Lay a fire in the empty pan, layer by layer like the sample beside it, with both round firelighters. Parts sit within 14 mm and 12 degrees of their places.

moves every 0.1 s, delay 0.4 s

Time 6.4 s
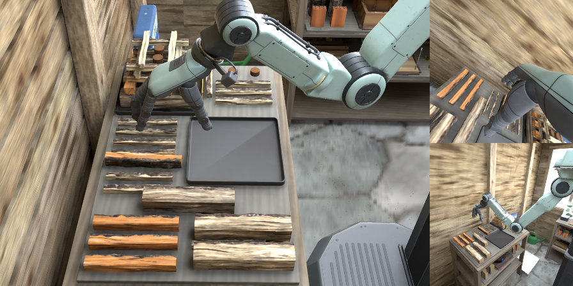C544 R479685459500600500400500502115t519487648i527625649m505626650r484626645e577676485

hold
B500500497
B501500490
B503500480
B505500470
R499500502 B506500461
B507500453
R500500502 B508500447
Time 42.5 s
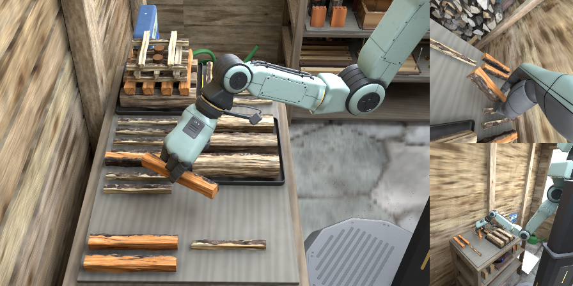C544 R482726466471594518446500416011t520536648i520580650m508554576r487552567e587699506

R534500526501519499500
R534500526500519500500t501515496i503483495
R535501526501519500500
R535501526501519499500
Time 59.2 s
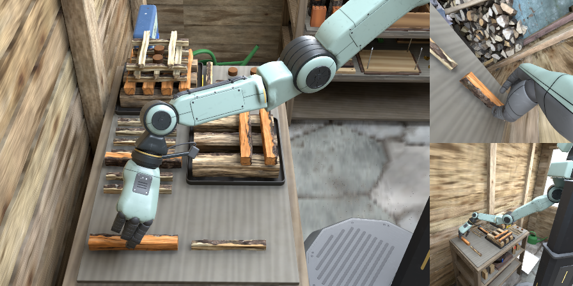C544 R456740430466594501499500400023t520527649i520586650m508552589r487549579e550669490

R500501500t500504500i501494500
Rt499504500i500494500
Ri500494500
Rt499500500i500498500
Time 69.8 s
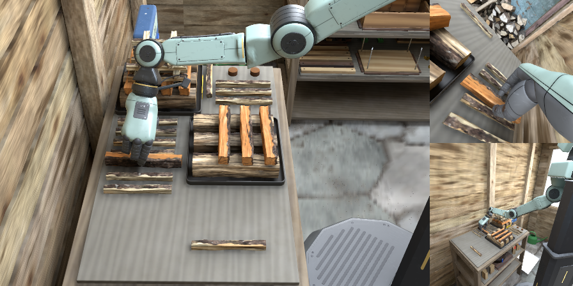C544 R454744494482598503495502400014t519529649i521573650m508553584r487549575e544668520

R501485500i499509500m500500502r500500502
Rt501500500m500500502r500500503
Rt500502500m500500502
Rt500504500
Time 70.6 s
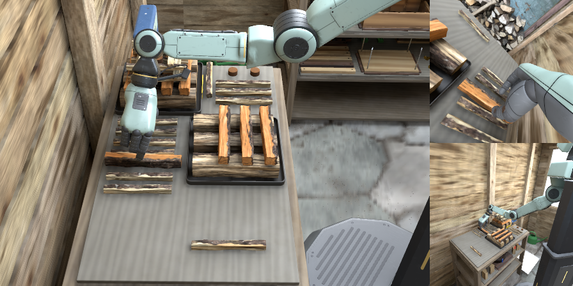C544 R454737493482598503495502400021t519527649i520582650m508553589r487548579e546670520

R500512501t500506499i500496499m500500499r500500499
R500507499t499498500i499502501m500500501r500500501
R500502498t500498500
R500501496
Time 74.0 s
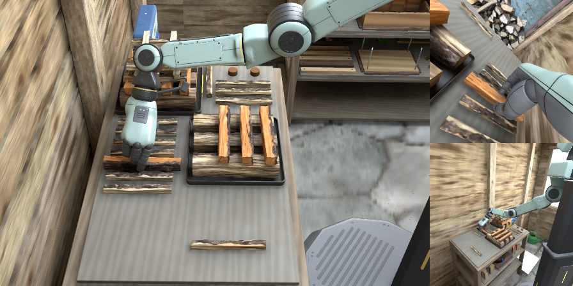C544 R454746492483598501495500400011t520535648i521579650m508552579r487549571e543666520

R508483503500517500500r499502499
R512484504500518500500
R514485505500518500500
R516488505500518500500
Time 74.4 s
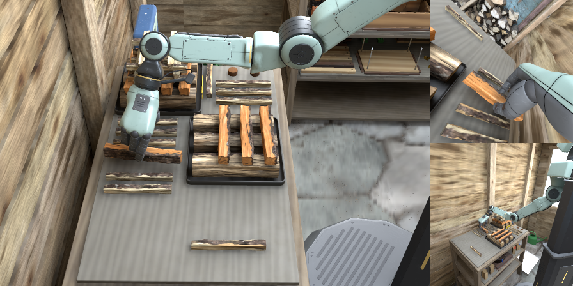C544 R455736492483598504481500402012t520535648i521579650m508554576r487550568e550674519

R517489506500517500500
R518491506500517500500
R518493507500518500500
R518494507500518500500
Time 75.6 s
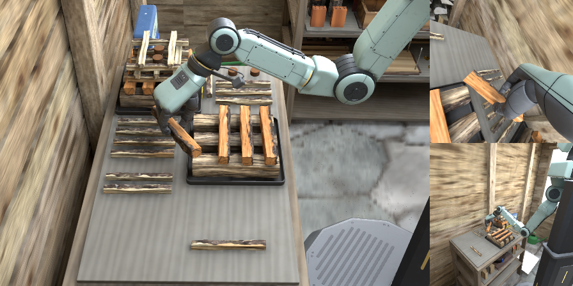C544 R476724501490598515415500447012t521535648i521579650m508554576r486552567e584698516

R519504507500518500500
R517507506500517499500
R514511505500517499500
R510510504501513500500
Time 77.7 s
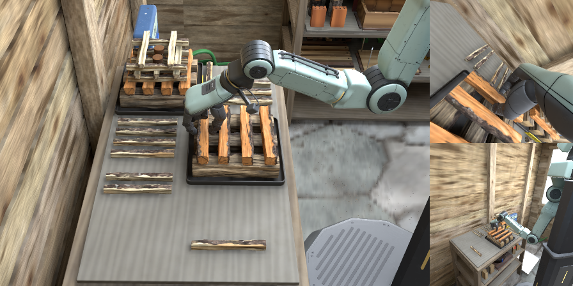C544 R493733507500598518400500497015t521533649i521580650m508554576r486552567e603704515

R499479500500495500500t499502500i500498500m499498514r501496513
R494480499502489500500t499504500i500496500
R489486498503484500500i500496500
R485492498503482500500i500498500m500501503r500500502
R483496498503482501500t500507498i500493498m500500499r500501498
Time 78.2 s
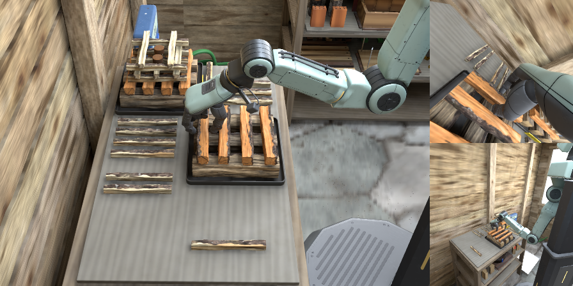C544 R493731507499598518400500496019t520530649i521583650m508554576r486552567e603704515

R482499497502482501500t500499500i499500500m500500501r500501500
R482501498502482501500t500504499i500495499m500500499r500500499
R482503498502482502500t501508498i502491498m500500497r500500497
R483505498502482502500t501514496i502485496
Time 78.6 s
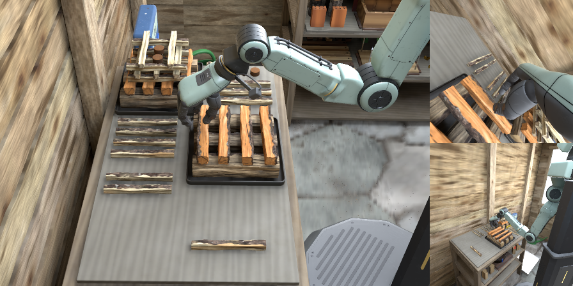C544 R488724507495598521403500475013t520534649i521580650m508552589r487548580e597703515

R483505498502483502500t500497501i500503501m500500502r500500502
R483505498502483502500t499491503i498509503m500500503
R483506498502482502500t499489503
R483507498502482502500
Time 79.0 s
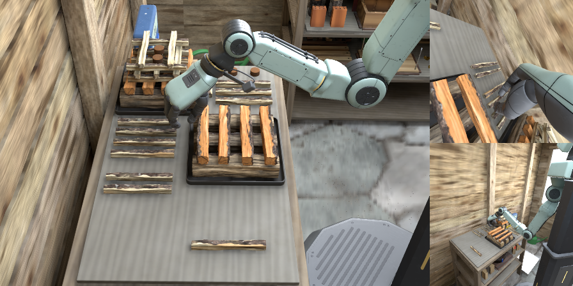C544 R480725505487597522414500449005t520539647i521574649m508552588r487548578e590701516

R483507498502482503500
R484507499501482503500
R485508499501482503500
R484508499501482503500
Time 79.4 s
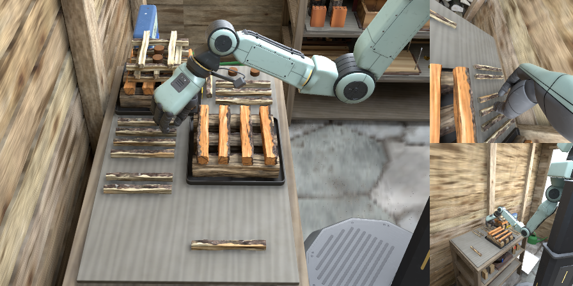C544 R472727504479595521431500428009t520536649i521576650m508552589r487548580e583698518

R484509499501482503500
R485510499501482503500
R486511499501482503500
R487511500501482503500
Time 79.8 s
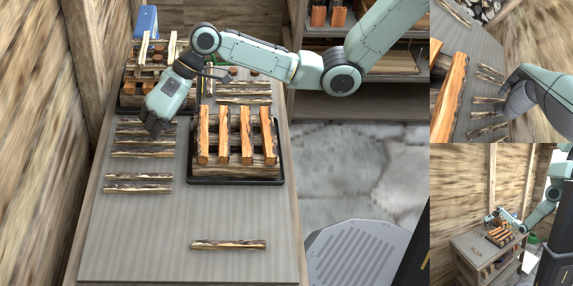C544 R464730503470594516453500412011t519535649i521577650m508552589r487548580e576694520

R488513500500483503500
R491514500500484503500
R496509500500490502500
R499502500
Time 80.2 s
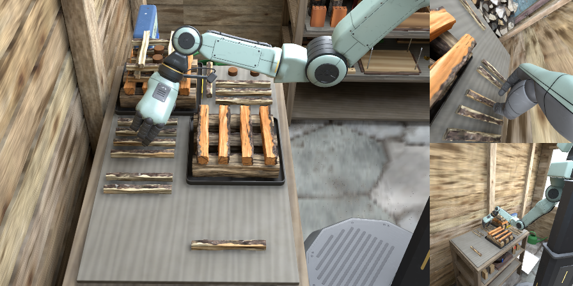C544 R457735502462592508479500402011t519535649i521577650m508552589r487548580e566688522

hold
hold
R500510500
R499520499
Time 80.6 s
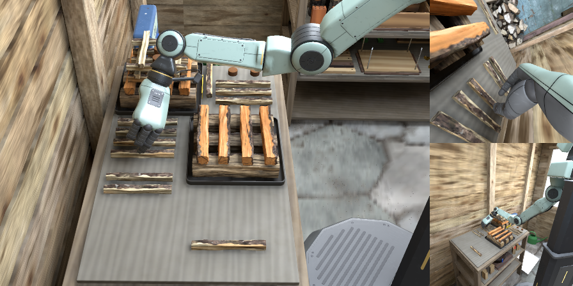C544 R453740502458591500501500400011t519535649i521577650m508552589r487548580e558682524

R499519499
R500512500t500502500i500497500
R501507500t500505500i501494500
R501503500
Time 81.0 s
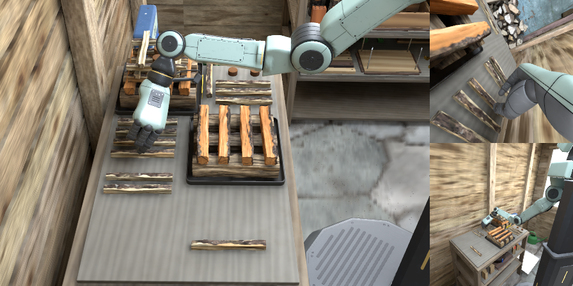C544 R453742502458591500501500400011t519535649i521577650m508552589r487548580e558682524

Rt500505500i501494500
Rt500501499i500497499
Rt501505498i501493497m500500499r500500498
Rt501510497i502489496m500500496r500500496
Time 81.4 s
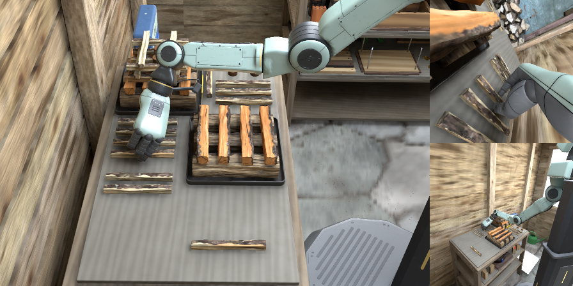C544 R453748502458591500501500400008t520536649i521575650m508552589r487548580e557681524

Rt501512497
Rm500500496r500500496
R500497500m500500496r500500497
R500484500m500500496r500500497
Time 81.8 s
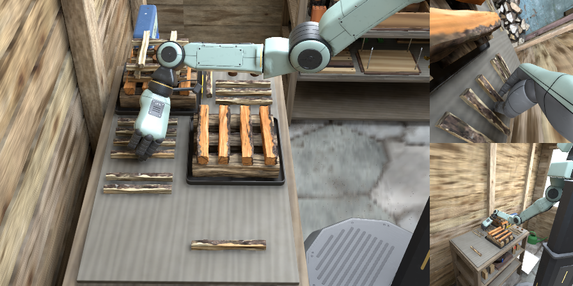C544 R453748502458591500501500400005t519538648i521571650m508552589r487548580e557681524

R501469500m500500496r500500497
R506459502
R512454504t502510497m500500496r500501497
R520457507500501499500
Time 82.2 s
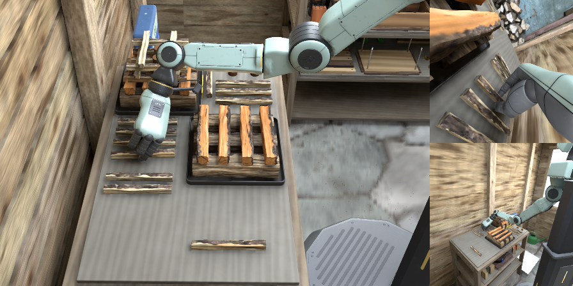C544 R453748502458591500501500400003t519539648i522571650m508552584r487549574e557681524

R527463510m500501497r500501497
R535469513
R543475515500501500500m500501498r500501498
R549483517
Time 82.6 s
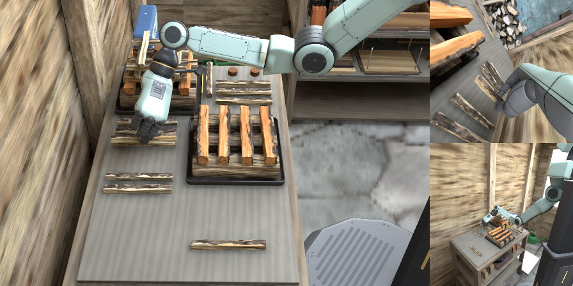C544 R456731502457590500501500400003t519539648i522571650m508553580r487549571e560684524

R551491517r500502499
R552497518
R552503518500501498500
R552508518
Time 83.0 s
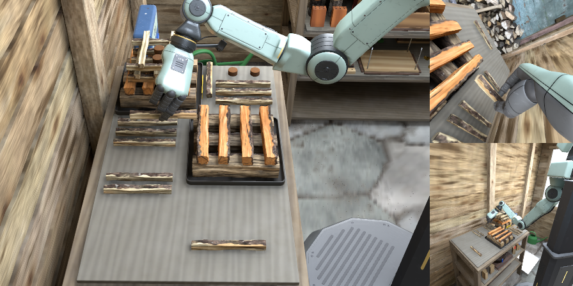C544 R471717508457590501499500400004t520539648i522571650m508554577r487550568e571691526

R552512518500501499500
R545516516
R534519512
R519516507500500499500
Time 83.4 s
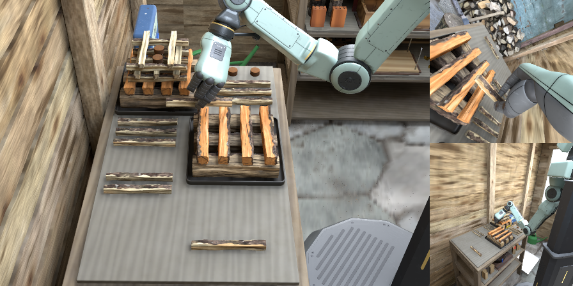C544 R493714516457590501498500400004t520539648i522571650m508554576r487552567e588699527

R507509502
R501503500
hold
hold
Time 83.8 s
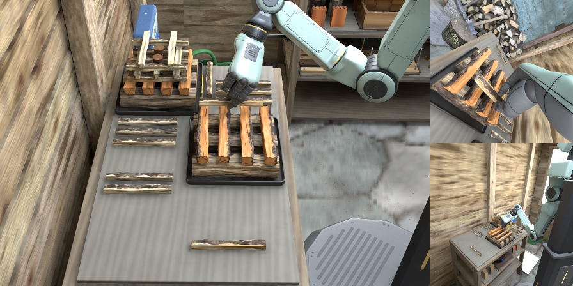C544 R512720523457590501497500400004t520539648i522571650m508554576r487552567e605704525

R501506500
R501511500
R500510500
R499506500t502508498i501492498
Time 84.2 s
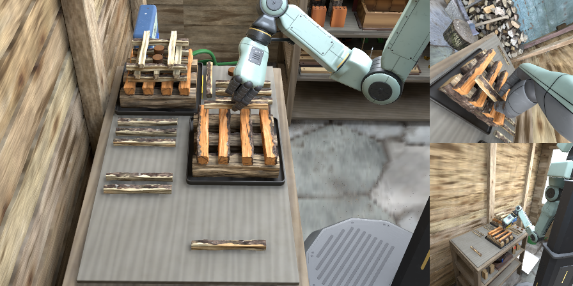C544 R514723524458591501497500400004t520539648i522571650m508554576r487552567e607705525

R500503500t500503499i500497499
R500502500t500499500i500501500
hold
Rt500499500i500501500
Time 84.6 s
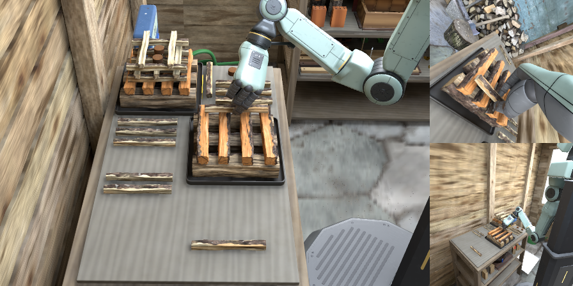C544 R514726524458591501497500400004t520539648i522571650m508554576r487552567e608705524

Rt500499500i500501500
Rt500497500i500503500
Rt500497500
R500497500t500498500i499503500m500500502r500499502
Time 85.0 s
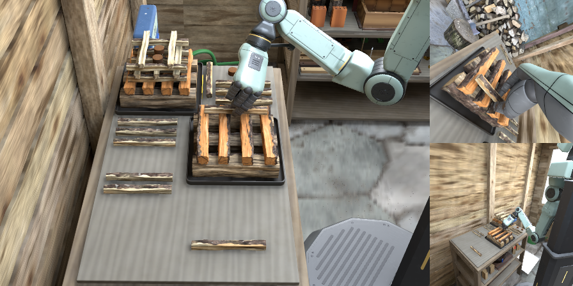C544 R514727524458591501497500400007t520537648i522573650m508554576r487552567e608705524

R498486500i499502500r500498506
R491475499i499502500m500499508
R473478496500499499500m500499505r500499507
R455489493500499498500m500499509r500499506
R446500491500499497500m500500506r500499506
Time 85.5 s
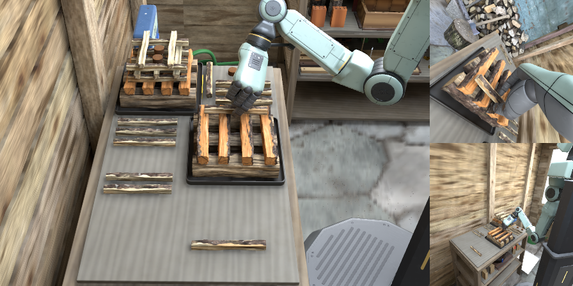C544 R514726524458591501497500400011t519534648i521576650m508554576r487551568e608705524

R446507491m500500506
R448510491499499499500
R449512492499499499500m500500502
R452515493500500499500
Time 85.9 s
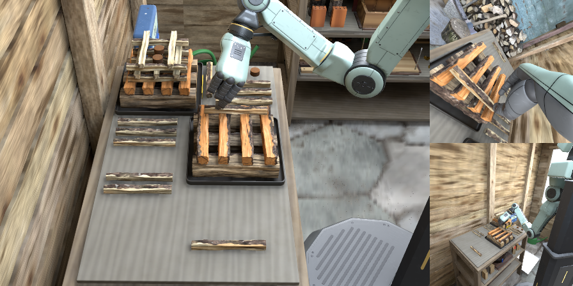C544 R500719521460592501498500400011t519534648i521578650m508552585r487549577e596702527

R455517493500500499500
R460518494
R466518495500500500500
R469519496501500500500
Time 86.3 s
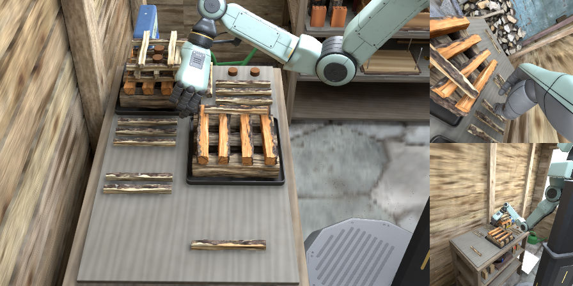C544 R477724517463593500499500400011t519534648i521578650m508552589r487549579e576694529

R474521496501499500500
R480524497500499500500
R489518499500500500500
R496508500
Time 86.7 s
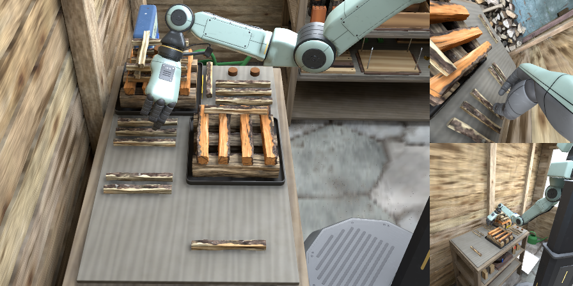C544 R461732514465594500500500400011t519534648i521578650m508552589r487549579e562684530

hold
hold
R500508500
R499515499
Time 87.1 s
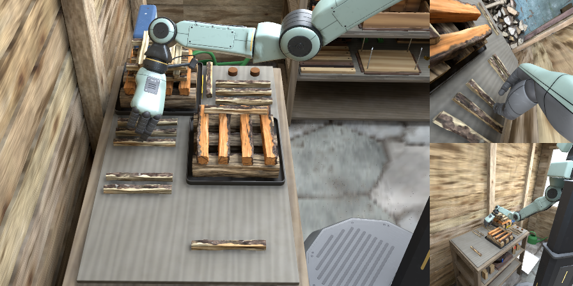C544 R453740513467594500501500400011t519534648i521578650m508552589r487549579e552676530

R500515499
R500511500
R501508500
R501506499i500498500
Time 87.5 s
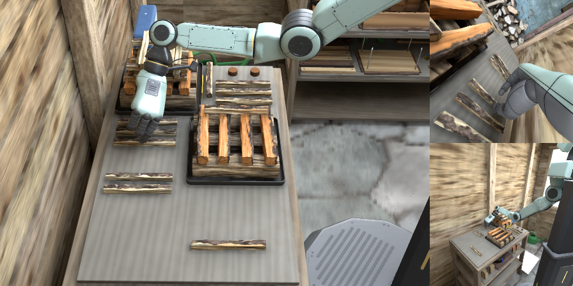C544 R453742513466594500501500400011t519534648i521578650m508552589r487549579e552675530

R501505499t500504501i500494500
R500504499
Rt500504500i501494500
R500500500t500506500i501494500
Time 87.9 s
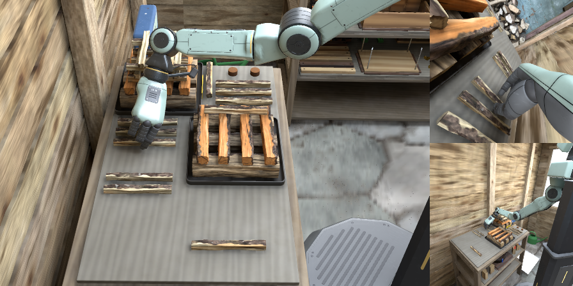C544 R453747512466594500500500400011t519534648i521578650m508552589r487549579e551674530

Rt500503499i500497499
Rt501507498i501494498m500500498r500500499
Rt501511496i502490496m500499496r500500496
Rt501512496i502488496
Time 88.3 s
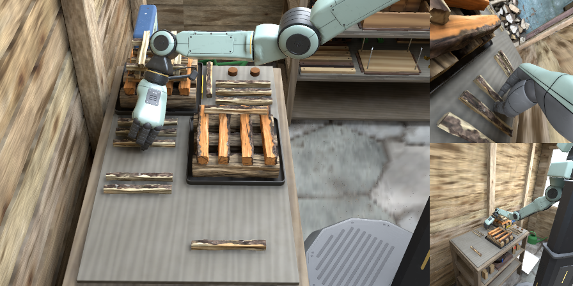C544 R453748512466594500501500400005t520538649i521572651m508552589r487549579e551674530

Rt501512497m500500496r500500496
Rm500500496r500500497
R500497500m500500496r500500497
R500485500m500500496r500500497
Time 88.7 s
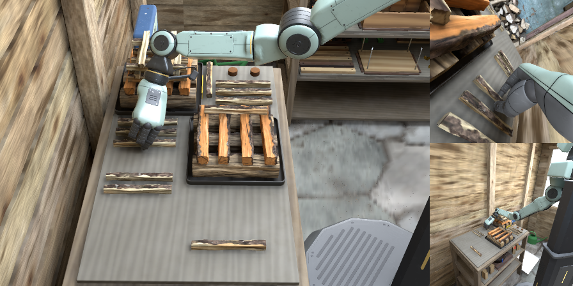C544 R453748512466594500501500400003t520539648i522571650m508552587r487549577e551674530

R501471500m500500496r500501497
R506462500
R510458500m500500497r500501497
R516460500500501500500
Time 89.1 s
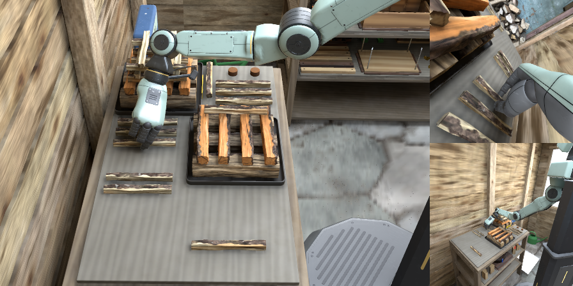C544 R453747512466594500500500400003t519539649i521571650m508552582r487549573e551674530

R522464500m500501498r500501498
R528469500
R536475501m500502499r499502499
R543480501499501499500
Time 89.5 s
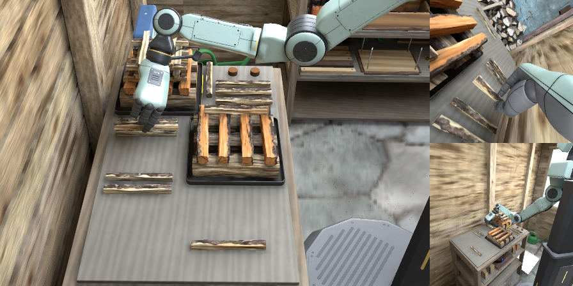C544 R456730512465594500500501400003t519539649i521571650m508552578r487550570e555679529

R548487500
R552493500
R554499500500501499500
R554504500
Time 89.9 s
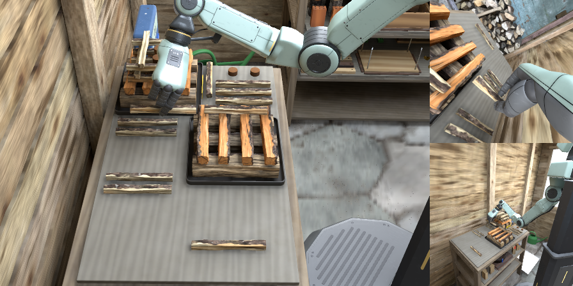C544 R470717513465594501499501400004t519539649i521571650m508554576r486552568e564686528

R553510500
R550515500
R540518500
R528519500500501499500
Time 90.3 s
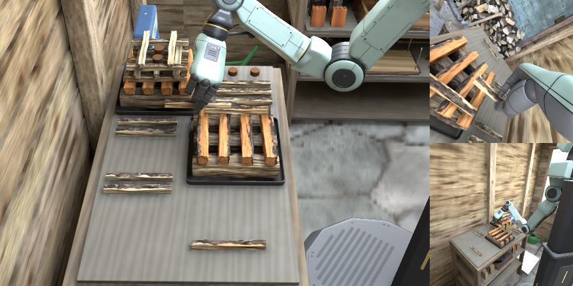C544 R493714513465594501497500400004t519539649i521571650m508554576r486552568e581697527

R514513500
R505505500
hold
hold
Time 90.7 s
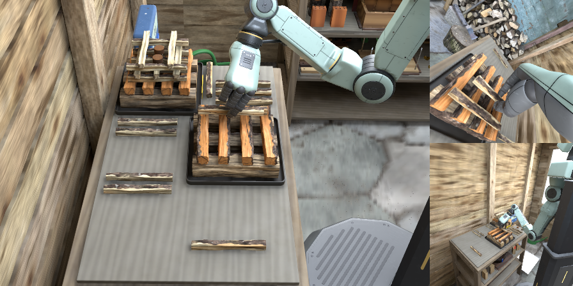C544 R512721513465594501497500400004t519539649i521571650m508554576r486552568e601704524

R500506499500500499500
R500511498
R500510499
R500506500t502509498i501491498
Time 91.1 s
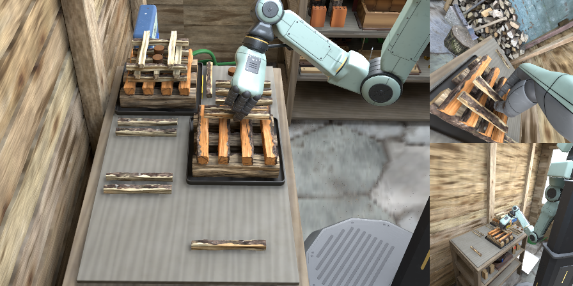C544 R514723513465594502496500400004t519539649i521571650m508554576r486552568e605705523

R500504500t500503499i500497499
Rt500499500i500500499
Ri500501500
Rt500499500i500501500
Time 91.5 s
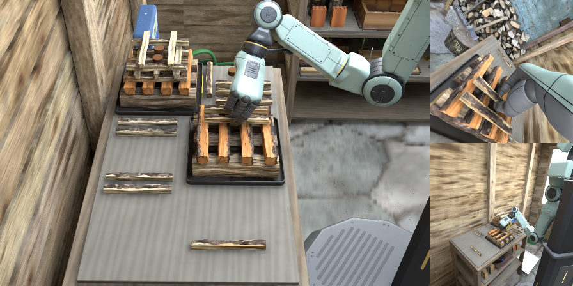C544 R514727513466594502496500400004t519539649i521571650m508554576r486552568e606705523

Ri500501500
Rt500497500i500503500
Rt500495500i499505500
Rt500497500m500500501r500499501
R500499500t500499500m500498504r500498505
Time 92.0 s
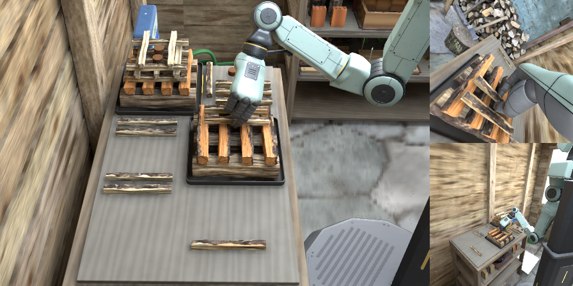C544 R514727513466594502496500400007t519537649i521573650m508554576r486552568e607705522

R499490497m500499504r501497507
R499479491m500497506r501498508
R498482475500500499500t500499500i500501500m499500508r500499506
R497492458r500499504
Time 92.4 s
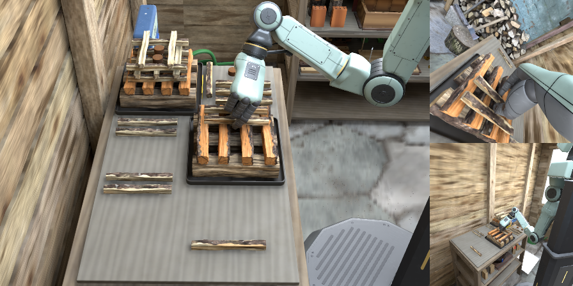C544 R515727513466594502496500400013t519534649i520578650m508554577r486552568e607705522

R496499449499499499500m500501505r500500503
R496503448499499499500r500500502
R496505449499499499500m500500502
R496506450499499499500
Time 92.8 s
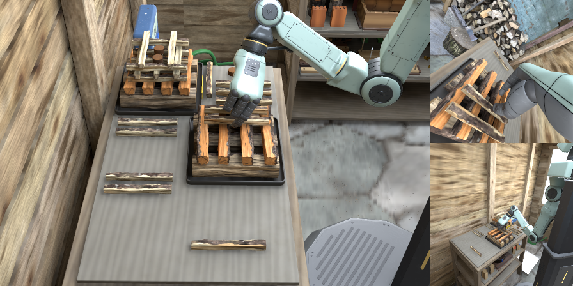C544 R514721505467594502496501400013t519533649i520579650m508552585r486549577e604704522

R496507449499499499500
R496508449499499499500
R496510449499498499500
R496511450499498499500
